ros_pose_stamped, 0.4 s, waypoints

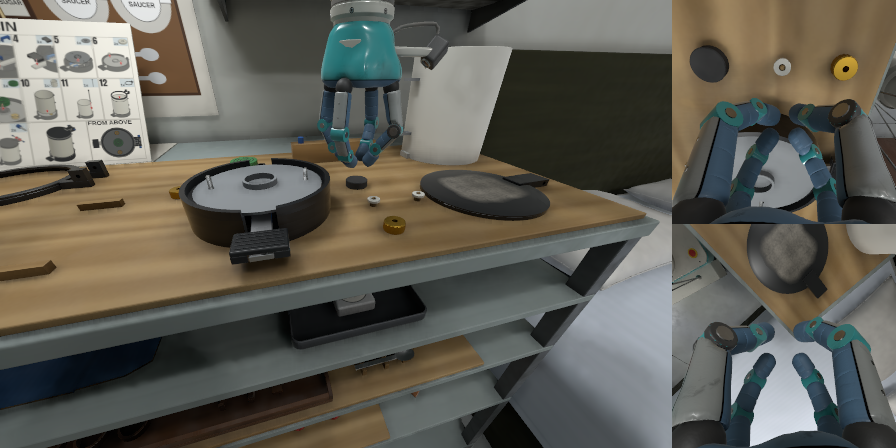R 428 -268 283, 21 1 -98, 33 -94 6, 26, tips 0 -20 123, 20 0 124, 0 20 123, -20 0 123. L 463 -26 82, 0 -1 -100, -49 -87 1, 17, tips 0 15 121, 13 0 120, 0 -15 120, -15 0 120. Base. Head 0 32. Camera 167 0 166, 85 0 -52, 0 -100 0
right_pose: {position: {x: 0.4280, y: -0.2683, z: 0.2827}, orientation: {x: 0.979, y: 0.172, z: 0.105, w: 0.015}}
right_gripper: {position: 0.0258}
right_thumb: {thumb_x: 0.0000, thumb_y: -0.0196, thumb_z: 0.1230}
right_index: {index_x: 0.0197, index_y: 0.0000, index_z: 0.1236}
right_middle: {middle_x: 0.0000, middle_y: 0.0196, middle_z: 0.1233}
right_ring: {ring_x: -0.0195, ring_y: 0.0000, ring_z: 0.1231}
left_pose: {position: {x: 0.4630, y: -0.0258, z: 0.0820}, orientation: {x: 0.968, y: -0.251, z: -0.001, w: 0.004}}
left_gripper: {position: 0.0168}
left_thumb: {thumb_x: 0.0000, thumb_y: 0.0150, thumb_z: 0.1207}
left_index: {index_x: 0.0134, index_y: 0.0000, index_z: 0.1198}
left_middle: {middle_x: 0.0000, middle_y: -0.0153, middle_z: 0.1202}
left_ring: {ring_x: -0.0149, ring_y: 0.0000, ring_z: 0.1201}
base: {forward: 0.0000, left: 0.0000, turn_left: 0.000}
head: {pan: 0.000, tilt: 0.550}

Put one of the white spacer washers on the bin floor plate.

right_pose: {position: {x: 0.4285, y: -0.2683, z: 0.2836}, orientation: {x: 0.980, y: 0.170, z: 0.102, w: 0.014}}
right_gripper: {position: 0.0256}
right_thumb: {thumb_x: 0.0000, thumb_y: -0.0197, thumb_z: 0.1230}
right_index: {index_x: 0.0198, index_y: 0.0000, index_z: 0.1235}
right_middle: {middle_x: 0.0000, middle_y: 0.0197, middle_z: 0.1233}
right_ring: {ring_x: -0.0196, ring_y: 0.0000, ring_z: 0.1230}
left_pose: {position: {x: 0.4650, y: -0.0418, z: 0.0500}, orientation: {x: 0.966, y: -0.260, z: -0.002, w: 0.003}}
left_gripper: {position: 0.0256}
left_thumb: {thumb_x: 0.0000, thumb_y: 0.0200, thumb_z: 0.1227}
left_index: {index_x: 0.0194, index_y: 0.0000, index_z: 0.1228}
left_middle: {middle_x: 0.0000, middle_y: -0.0193, middle_z: 0.1231}
left_ring: {ring_x: -0.0200, ring_y: 0.0000, ring_z: 0.1224}
base: {forward: -0.0005, left: 0.0001, turn_left: -0.001}
head: {pan: 0.003, tilt: 0.547}
